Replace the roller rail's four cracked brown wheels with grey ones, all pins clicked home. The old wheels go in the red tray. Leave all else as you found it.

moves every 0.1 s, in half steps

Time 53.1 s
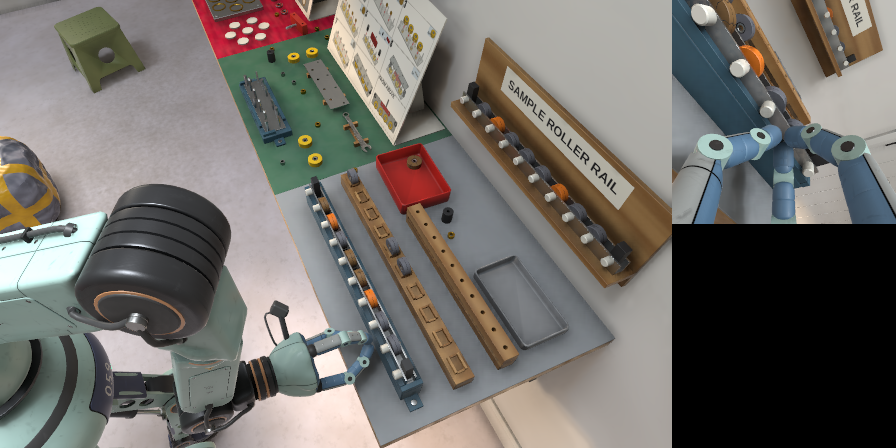C555 R501679317592516536539451422008t500487646i510506645m490506646e459583299

R466500587
R468500586
R470500576
R477500563
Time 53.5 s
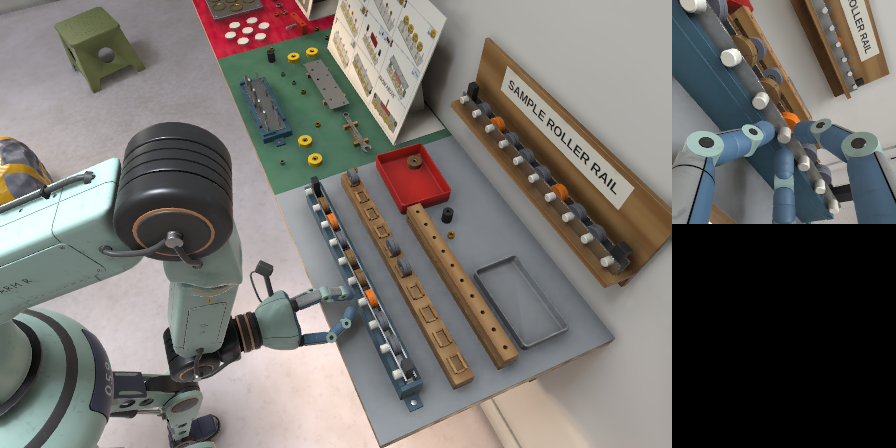C555 R494678335592516536539451422020t500482647i516509646m485509647e458584319

R483500548
R491500525
hold
hold
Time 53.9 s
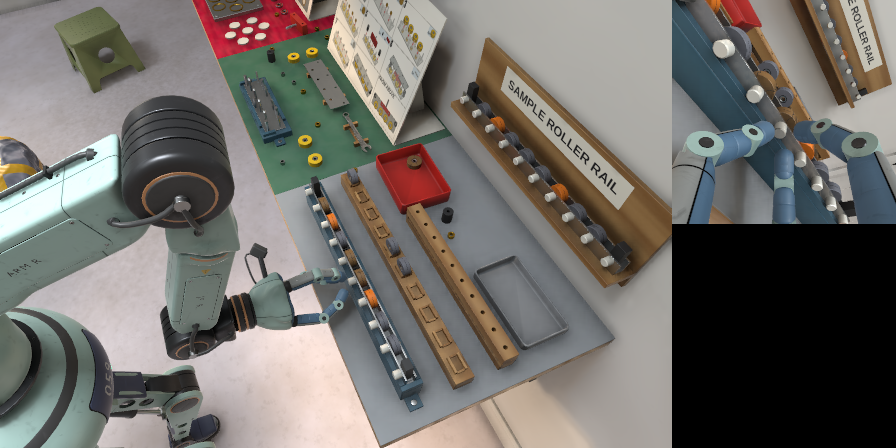C555 R491678342592516536539451422020t500482647i516509647m484509647e456585327

R500500500
R502500502
R513500506
R525498509
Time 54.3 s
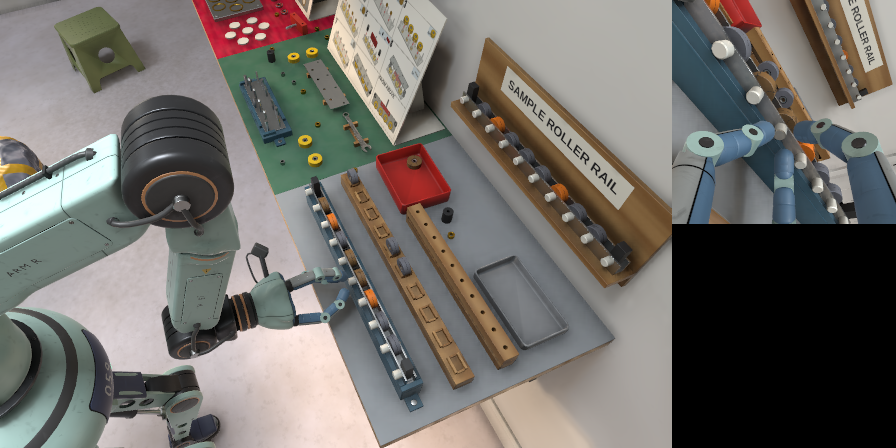C555 R493678342592516536539451422020t500482647i516509647m484509647e456584327

R527498509
R523500508t500501500i499500500m501499500
R515506507t500505498i494496497m507496497
R509512504t500511495i486492493m513492493
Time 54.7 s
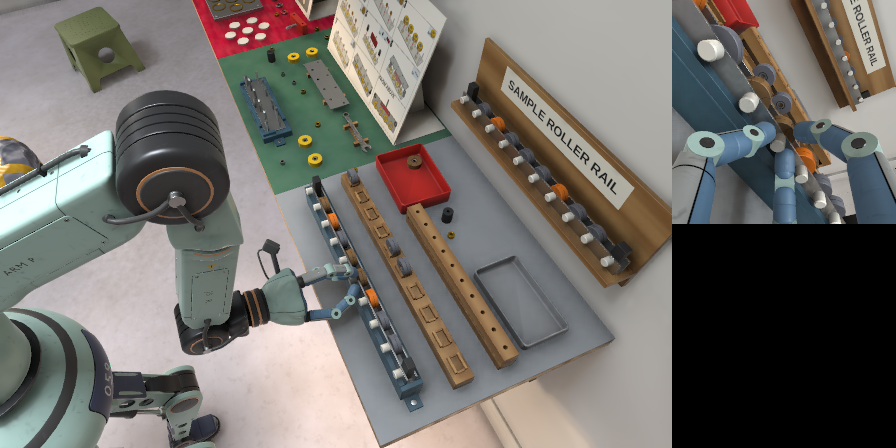C555 R496679344592516536539451422017t500484646i515509646m487509646e456584327

R509514504t500517491i478487486m521487486
R508512503t500517490i479488485m522485484
Rt500515492i483490488
Rm519484486
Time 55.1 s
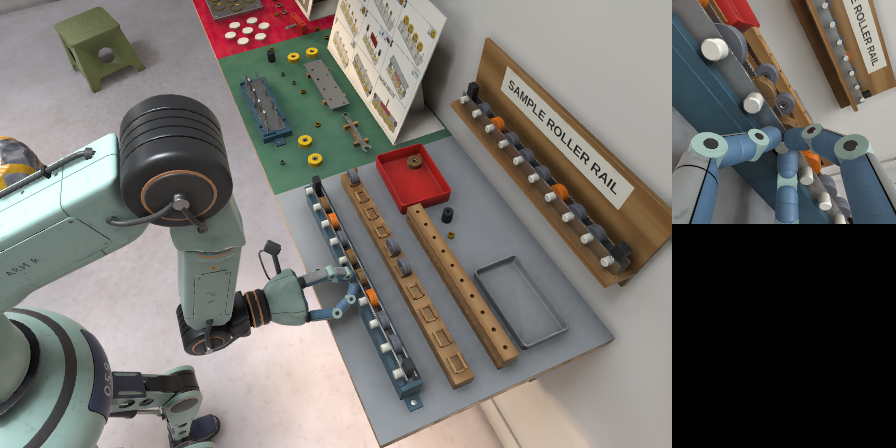C555 R497680344592515536539451422006t500489644i507504643m490509644e456585328

Ri483491488m519483486
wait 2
R504510499
R500510498
R497510495
R495510495i483492488m518482485
R491510494
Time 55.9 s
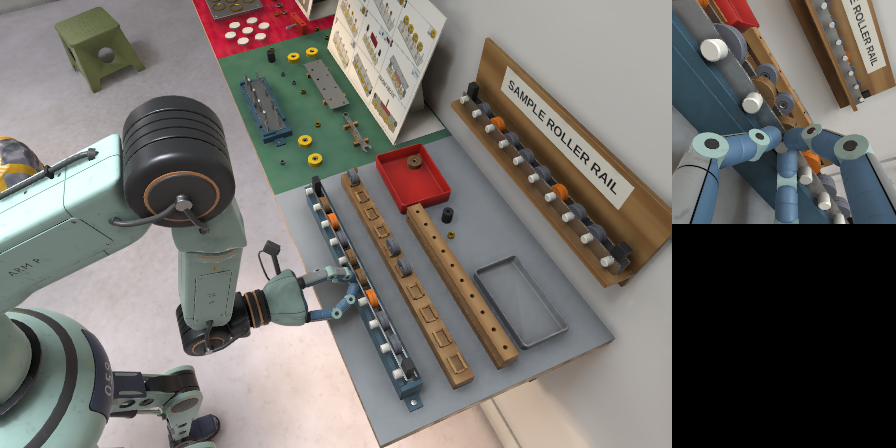C555 R497680344592515537539451422006t500489644i507504642m490509644e456585328

R489510494
R487508494
R483508491
R481508491m520481484
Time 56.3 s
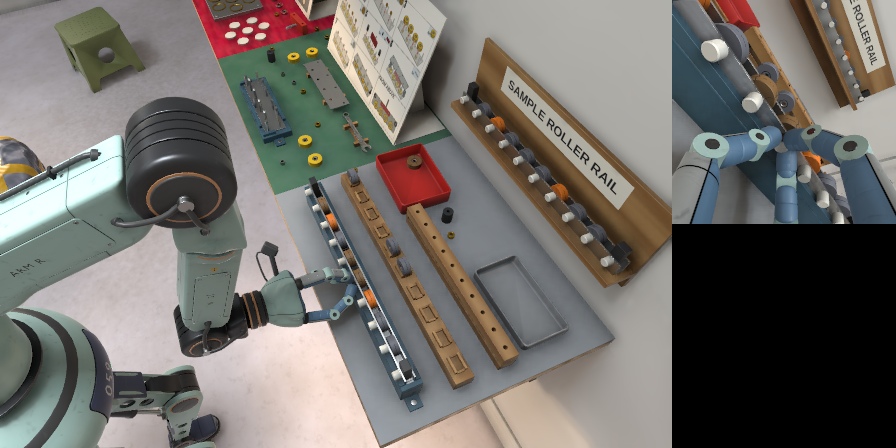C555 R495680343592515536539451422006t500489644i507505642m490509645e457586327

R483504493t500511494i487494491m517487488
R489504494t500504498i496498498m506495497
Rt500500499i501501500m499501500
R498504498t500498499i503502500m497502500
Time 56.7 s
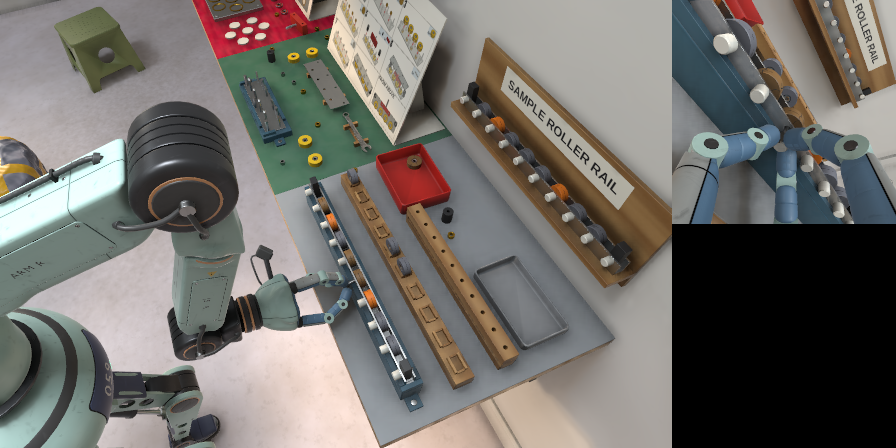C555 R493681342592516536539451422008t500487645i508505643m489509645e457587327

Rt500497499i504503500m496502499
Rt500497500m497501500
Rm499501500
hold
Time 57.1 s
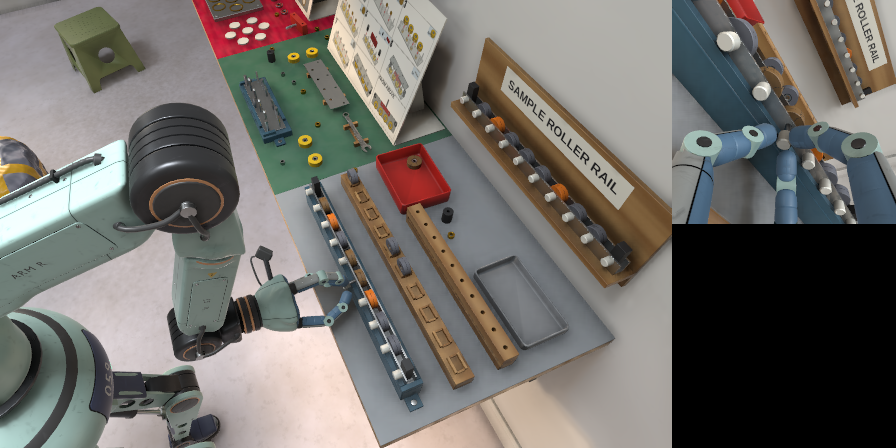C555 R493681342592516536539451422016t500484644i511507643m486511645e457587327

Rt500498501i503501502m499500501
Rt500500502i503501504m500497502
hold
Rt500502501i500500502m502497501
Rt500504501i497498501m504497500
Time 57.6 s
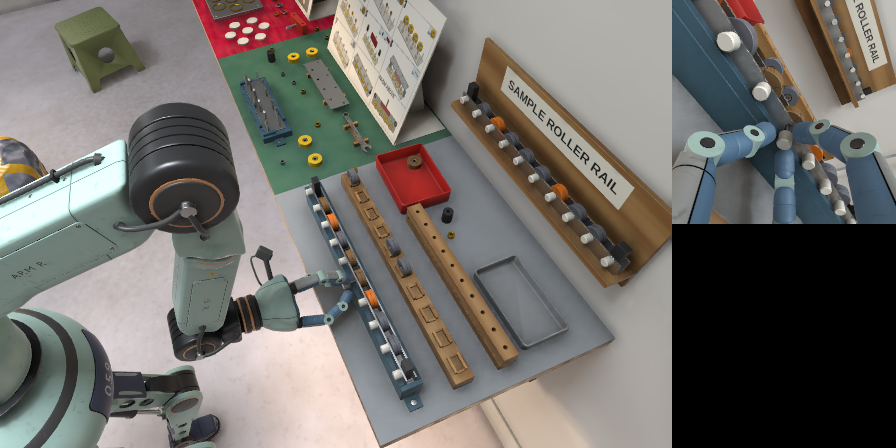C555 R493681342592516536539451422017t500484646i514509646m486509647e457587327

Rt500504500i496498500m504497500
Rt500505500i496497500m504497500
Rt500505500i495497500
Rt500503499i496497498m504497498
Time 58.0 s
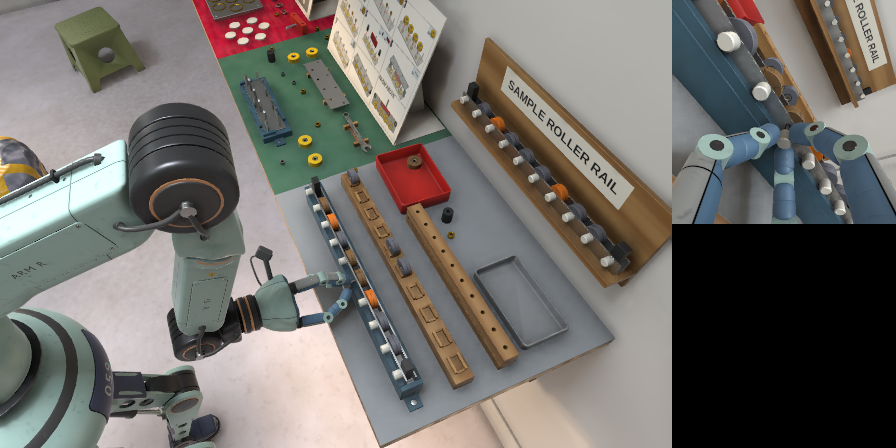C555 R493681342592516536539451422010t500488648i512507648m488507648e457587327

Rt500507495i490494493m511494493
Rt500511493i486492490m516491490
Rt500509495i489494493m512493493
Rt500508496
R498500500
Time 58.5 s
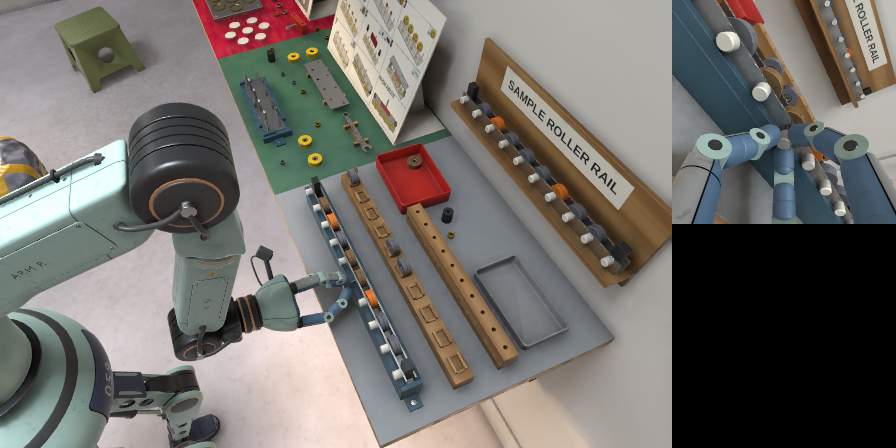C555 R493681342592516536539451422008t500488646i511506646m489506646e457587327

R494500499
R491500496
R485500493t500509496i488494493m512493493
R483500493
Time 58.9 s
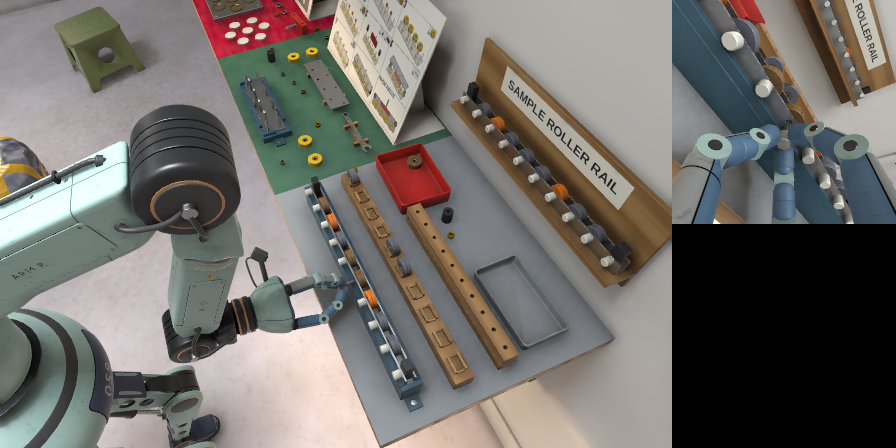C555 R491681341592516536539451422008t500488646i511506646m489506646e457587327

R483500493i488493493
R483500493t500509495i487493493m513493492
hold
R498500500t500510495i487493492
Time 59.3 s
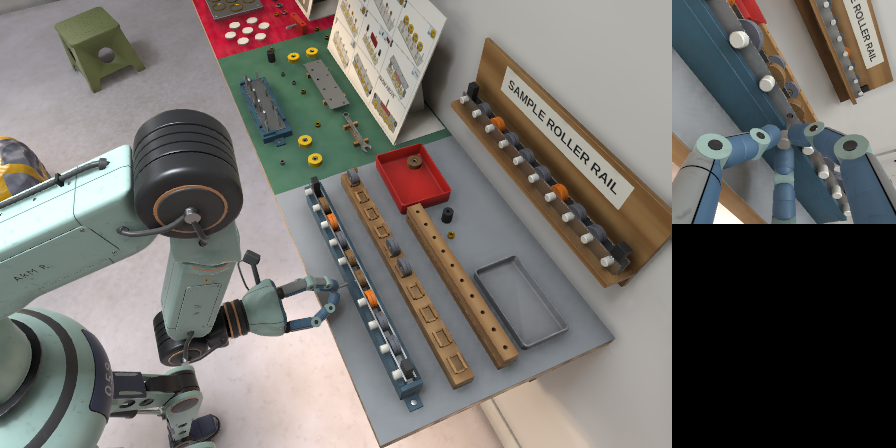C555 R488681340592516536539451422008t500488646i511506646m490506646e458589326

Ri486493492m514492492
Ri486492492
R498498500498500500500i486492491m514492491
R494486499485496505500t500511494i485492491m515492491
R492472501472494511500
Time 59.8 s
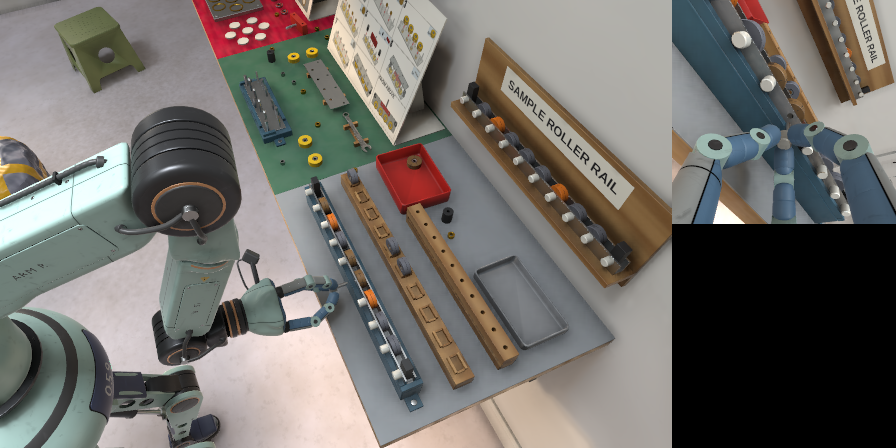C555 R488680340591519537541448425008t500488646i511506646m490506646e457585326

R496466501465490512500t500512494
R501466504466488510500
R509468508465488512500
R514470511465486512500
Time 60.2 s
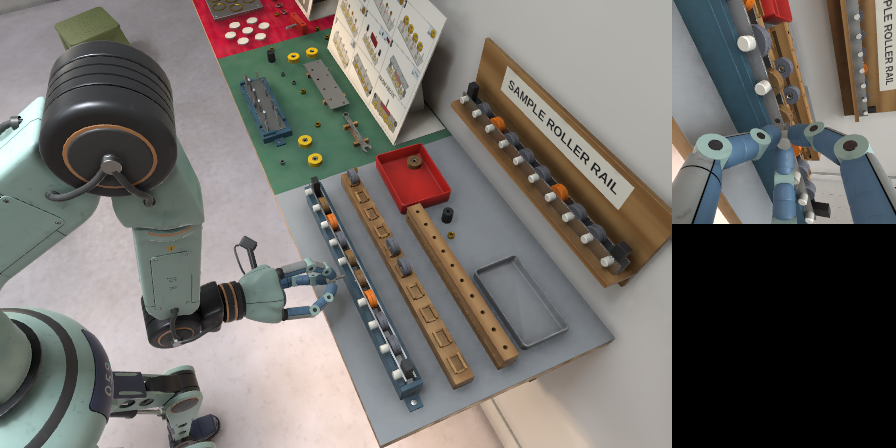C555 R488673341586536536551435444008t500489646i511506646m490506646e447565323

R520472512465486512500
R528476513467486512500
R534480516467486512500
R540484517467484514500
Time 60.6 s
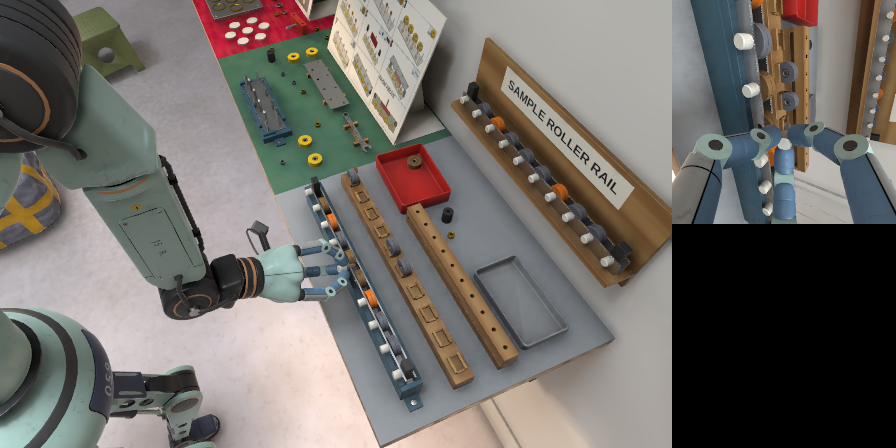C555 R493668344578552534562428468008t500489646i511506646m490506646e434549321

R542488518467484516500
R544488518467486516500
R545492518469486517500
R549494521471484517500
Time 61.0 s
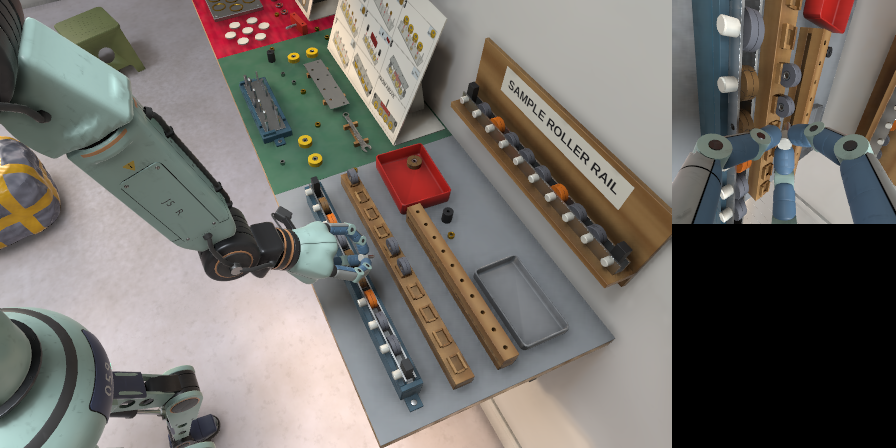C555 R503667348568568528572431493008t500489646i511506646m490506646e428544321

R551496519471484517500
R553498520470484519500
R553500520470484519500
R553502520472484521500t500511494i484492490m515491490
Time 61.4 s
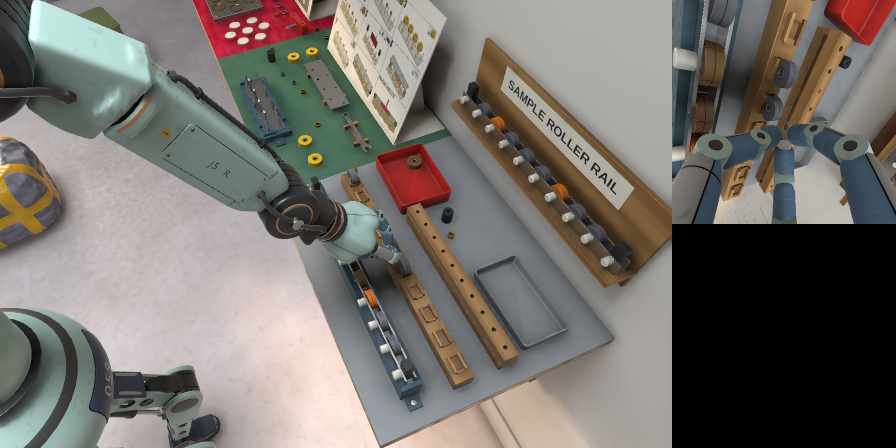C555 R514667352554582520580443517008t500489646i511506646m490506646e430546323

R551502519474484522500
R554502518476482522500
R552504517476480522500
R548506517477480524500
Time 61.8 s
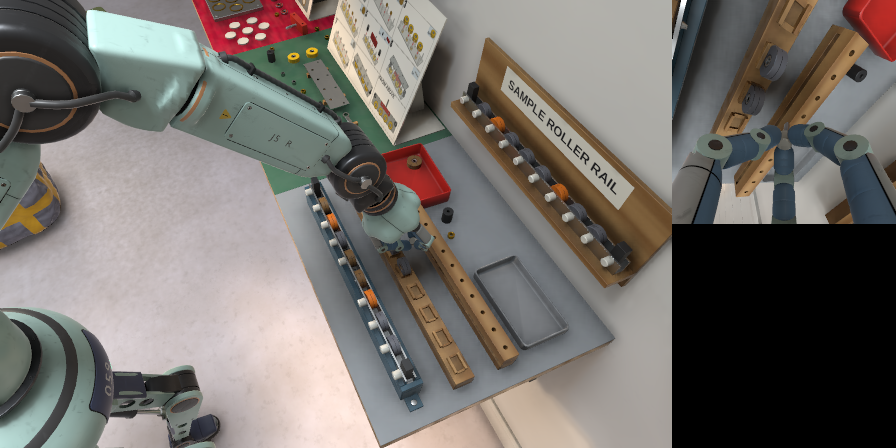C555 R525668357537592510584462538008t500489646i510506646m490506646e438555327

R546506516477480524500
R544506516480480523500
R540506513480478521500
R534506512480476521500
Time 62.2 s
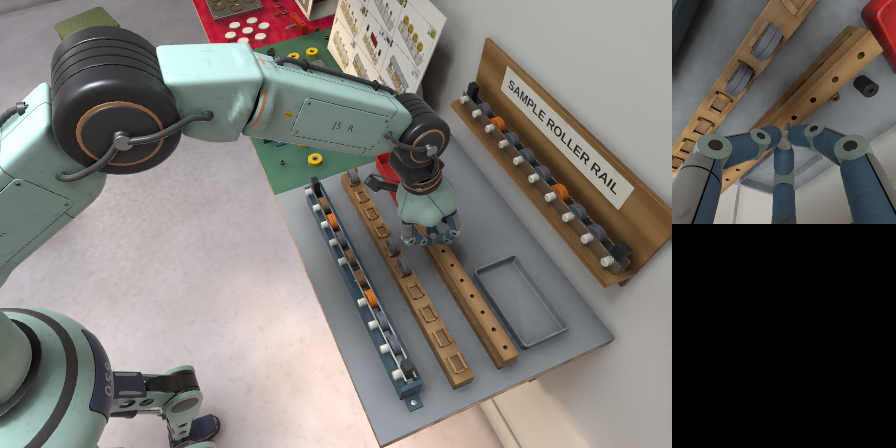C555 R534669360519598499582484556008t500489646i510506646m490506646e448571332

R528508511480474519500
R525508509481474517500
R519508507481472513500
R513508506482472509500
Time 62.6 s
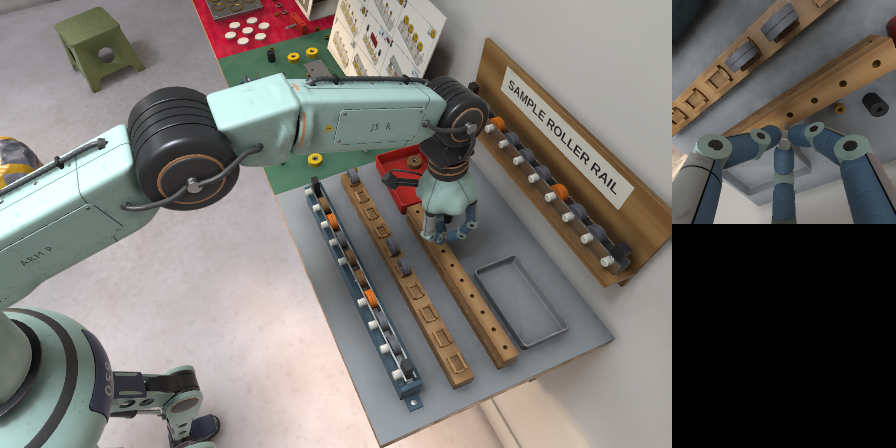C555 R539671361508599487569504572008t500489646i510506646m490506646e455591337

R508510503489482504500
R504510501496494501500
hold
R500502500
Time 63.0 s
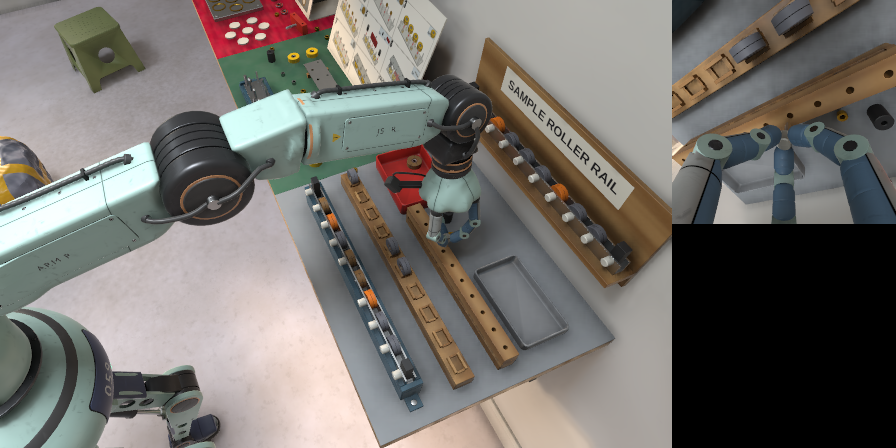C555 R540673362507598483563509577008t500489646i510506646m490506646e456599338

hold
hold
R500508500
R498514502
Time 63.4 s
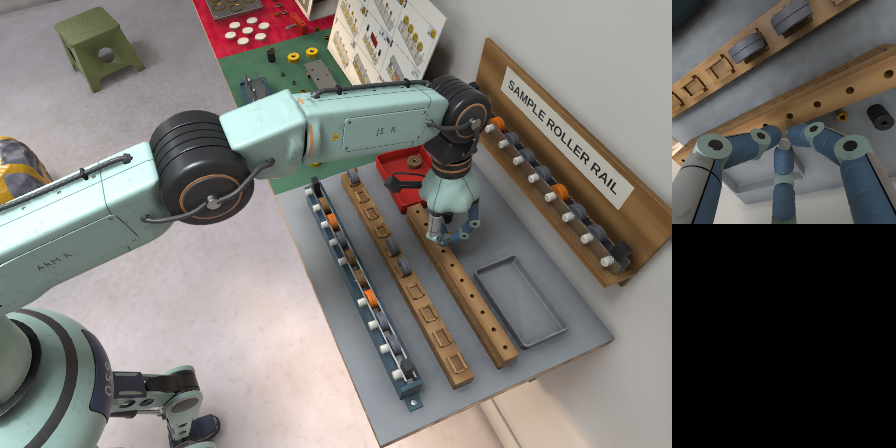C555 R540673362507598483563509577008t500489646i510506646m490506646e456599338

R498514502m516492490
R500510500
R500510498
R500510500
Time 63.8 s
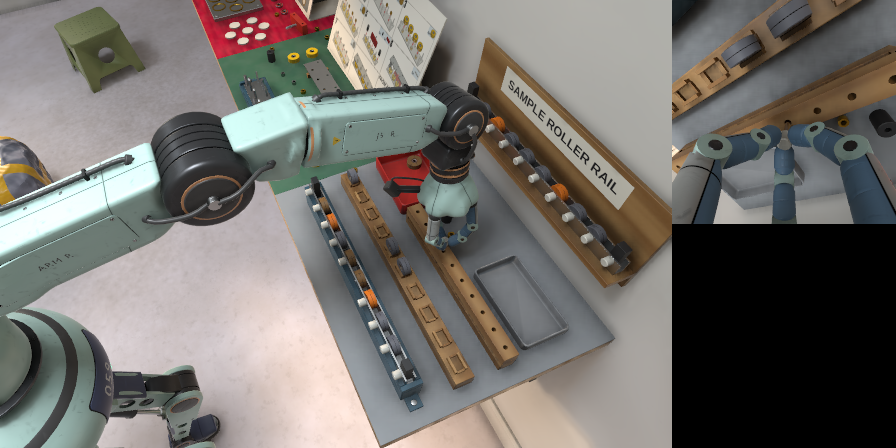C555 R539676362507598483563509577008t500489646i510506646m490506646e456600338

R500510500
R500510500
hold
hold
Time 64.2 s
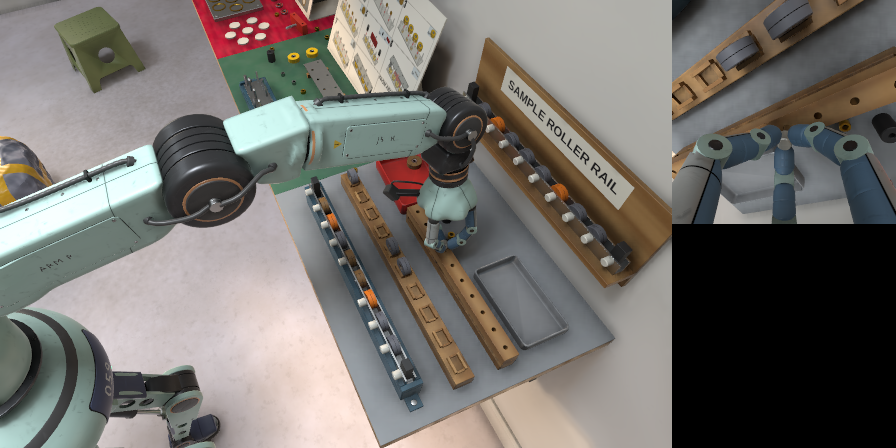C555 R539678362507598483563509577008t500489646i510506646m490506646e457601339

hold
R500506500
R500512500
R500514500
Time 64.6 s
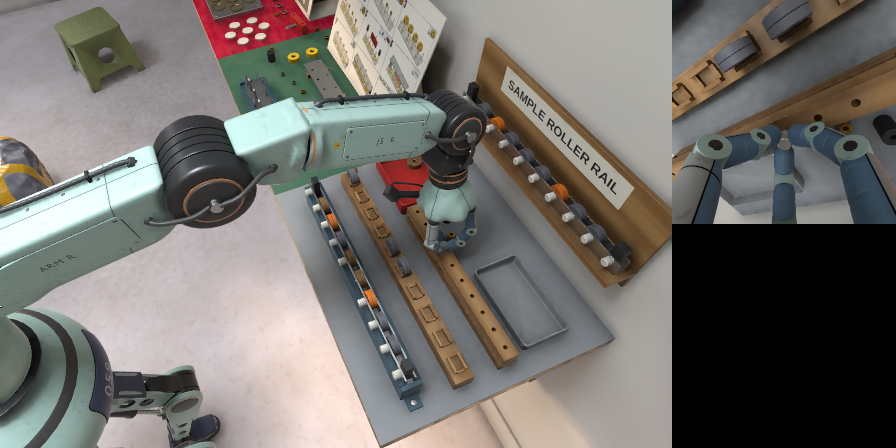C555 R539679362507598483563509577008t500489646i510506646m490506646e457601339

R500510500t500508496i488493493m512494493
R500506500t500503499i496498498m504498498
Rt500499500i501501500m499500500
Rt500497500i503502500m498501500
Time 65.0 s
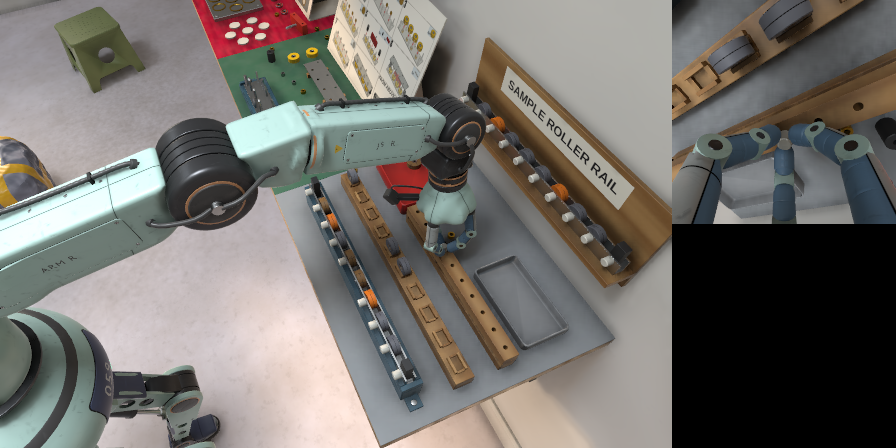C555 R539681362507598483563509577010t500488646i511507646m489507646e457602339

Rt500495500i504502500m496502500
Rt500493500i505503500m495503500
Ri504502500
hold
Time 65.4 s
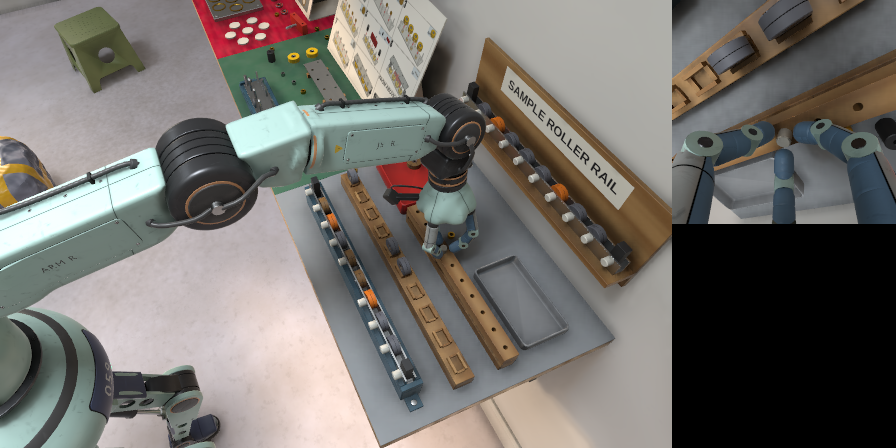C555 R539681362507598483563509577021t500481646i516509646m484509646e457602339

R500498500
R500484500
R498468500500502500500
R487458496499512496500
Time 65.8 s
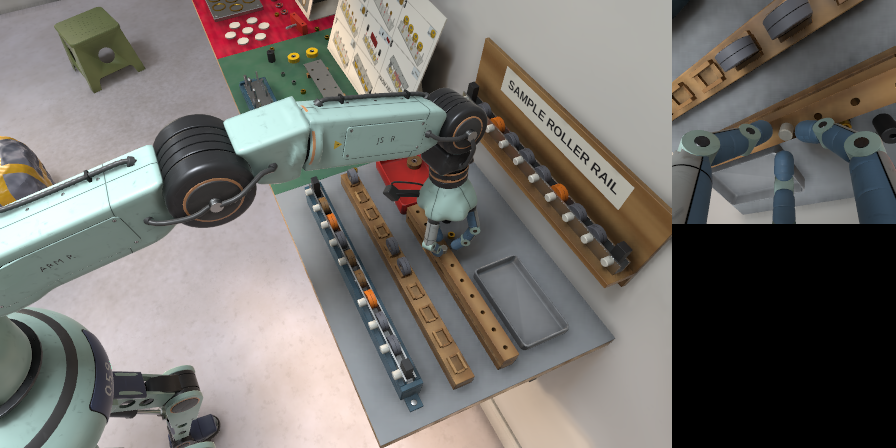C555 R539677362507598483563509577024t500480646i517510646m483510646e456600338

R474458489499522492500
R464468485497528491500
R462482483498530489500
R462492483498530489500
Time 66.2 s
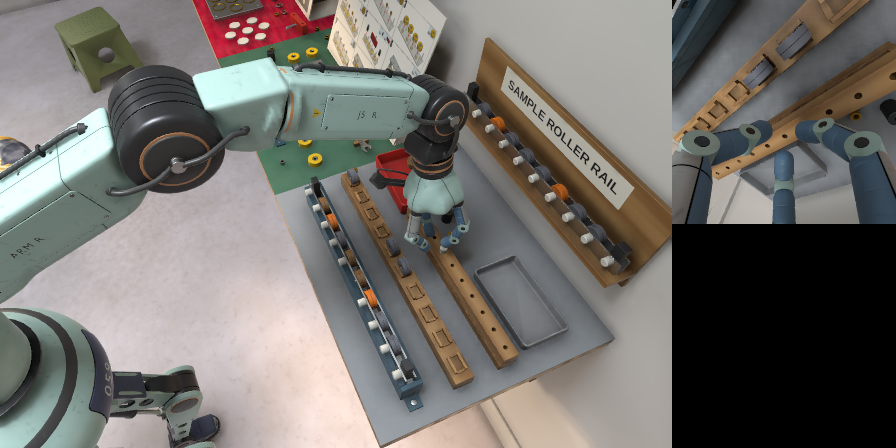C555 R532671359510597480577505563024t500480646i517510646m483510646e451581337

R460496483498532489500
R460498485498532489500
R460498485498532489500
R462498483498532489500
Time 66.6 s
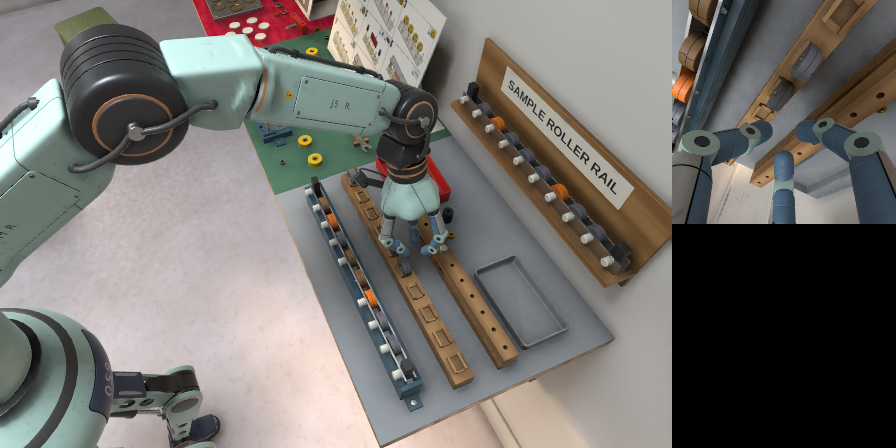C555 R524670355513596476591498542024t500480646i517510646m483510646e446570337

R462498483500532490500
R460500483498532489500
R460500483497532491500
R462500485497532491500
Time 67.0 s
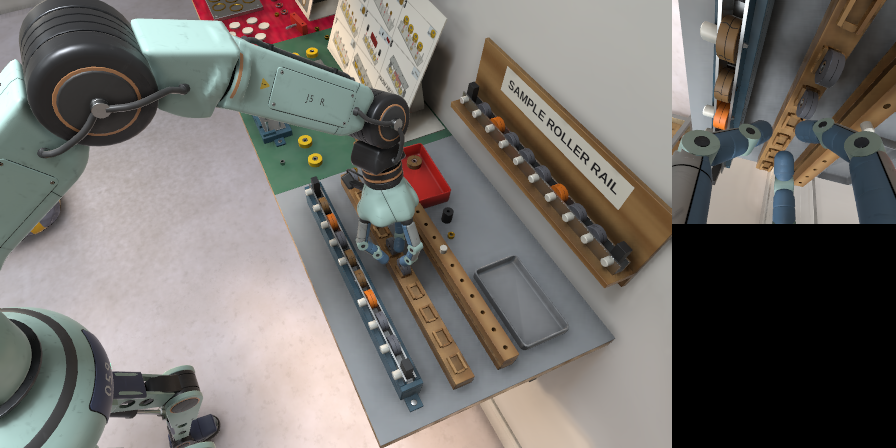C555 R515670351514595471598491519024t500480646i517510646m483510646e441563336

R460500483498532489500
R458500482498532489500
R458502482498530489500
R462508483499524492500
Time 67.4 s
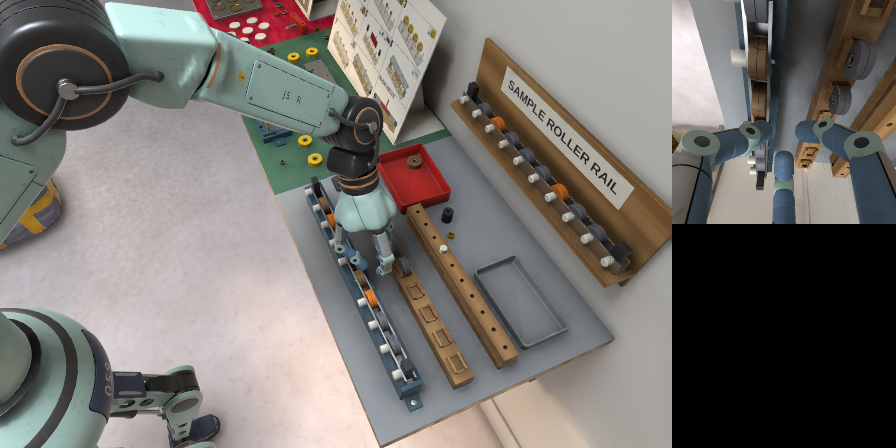C555 R506670347514593467599483496024t500480646i517510646m483510646e437558335

R468512486499516496500
R479510492
R492504499500502500500
hold
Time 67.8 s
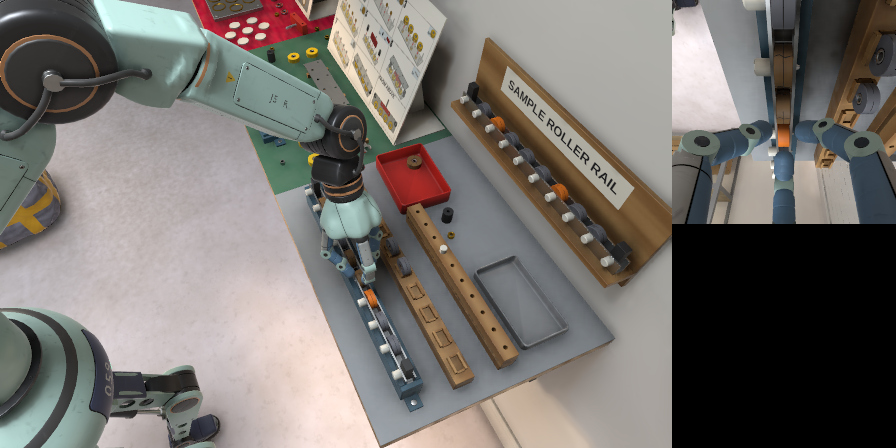C555 R502672345514593465598481489024t500480646i517510646m483510646e435556335

hold
R500506502m501500500
R500514502t500503499i496497498m505497498
R500518502t500499500i501500500m500499500
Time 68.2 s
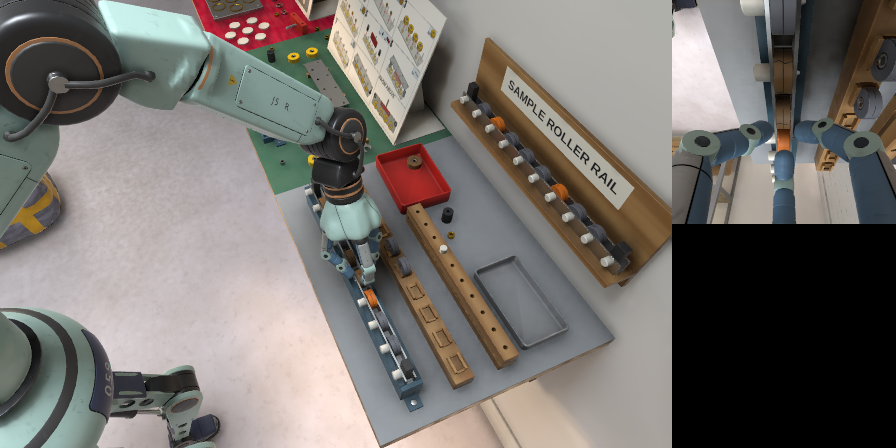C555 R502674345514593465598481489020t500481646i516509646m485509646e436557336

R500516500t500502499i496498498m504498498
R500514500t500503499i496498498m503498498
R500512500
Ri498499499
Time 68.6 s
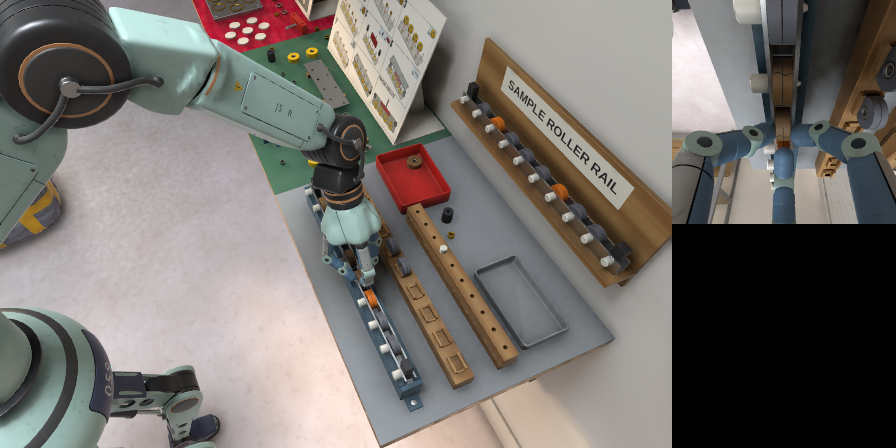C555 R502676345514593465598481489014t500484645i513508644m488507644e437559336

Rt500500501i500499500m500500501
Ri500499501
hold
Rt500501499i499499500m501500500
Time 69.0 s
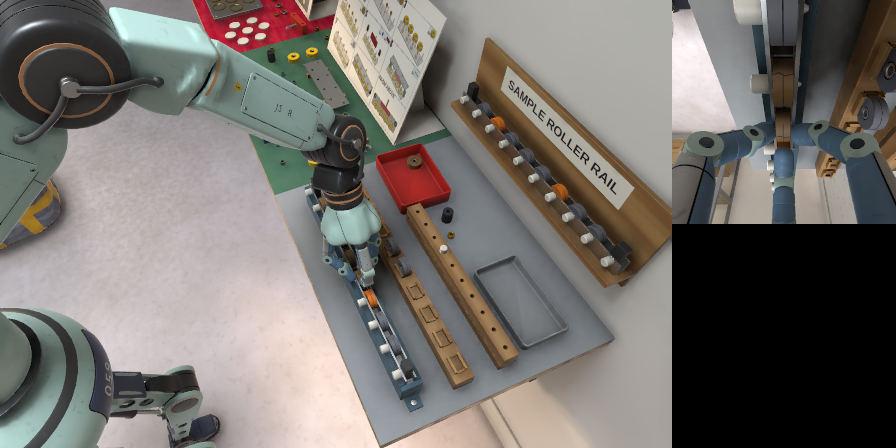C555 R502676345514593465598481489015t500483646i513508645m488507645e437559336

R500496500m502499500
R500490500i498499500
R500484500t500501500
R500478500
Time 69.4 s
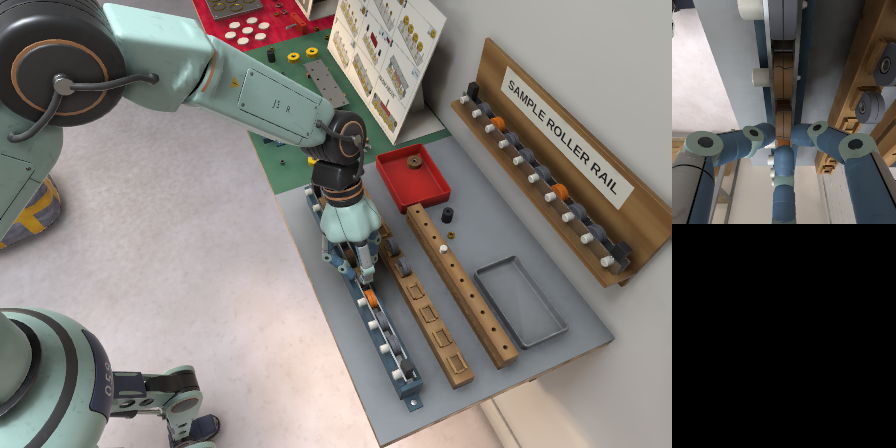C555 R502674345514593465598481489013t500484645i512508645m489506645e436558336

R500472500
R500470500t500502500i499498499
R500470500
R500472500
